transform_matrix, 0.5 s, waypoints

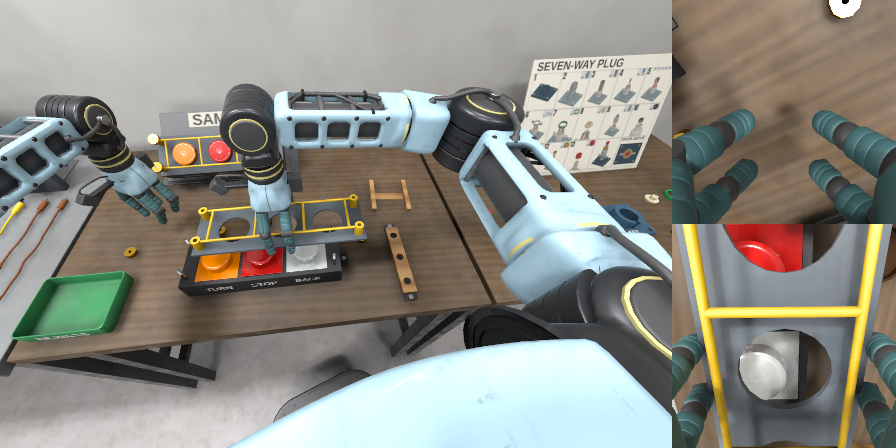R 438 -53 125, 0 -1 -100, 95 -30 0, 97, tips 19 -56 132, 19 57 132, -19 57 132, -19 -56 132. L 619 186 87, 0 0 -100, 74 68 0, 34, tips 19 25 131, 19 -26 131, -19 -26 131, -19 25 131. Base. Camera 123 -30 525, 54 -24 -80, -41 -91 0
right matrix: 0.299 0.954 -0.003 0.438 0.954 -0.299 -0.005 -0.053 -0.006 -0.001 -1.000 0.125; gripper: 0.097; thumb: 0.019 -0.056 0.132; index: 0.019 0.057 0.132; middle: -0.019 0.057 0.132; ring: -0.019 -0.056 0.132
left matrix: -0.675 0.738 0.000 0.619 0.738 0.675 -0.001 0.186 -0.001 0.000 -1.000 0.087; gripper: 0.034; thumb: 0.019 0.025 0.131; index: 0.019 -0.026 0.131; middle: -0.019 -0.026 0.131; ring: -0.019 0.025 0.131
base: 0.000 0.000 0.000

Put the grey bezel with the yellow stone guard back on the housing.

right matrix: 0.308 0.951 0.001 0.428 0.951 -0.308 0.002 0.006 0.002 0.000 -1.000 0.112; gripper: 0.082; thumb: 0.019 -0.022 0.132; index: 0.019 0.003 0.127; middle: -0.019 0.003 0.127; ring: -0.019 -0.003 0.127
left matrix: -0.675 0.738 0.000 0.618 0.738 0.675 0.000 0.186 0.000 0.000 -1.000 0.087; thumb: 0.018 0.025 0.131
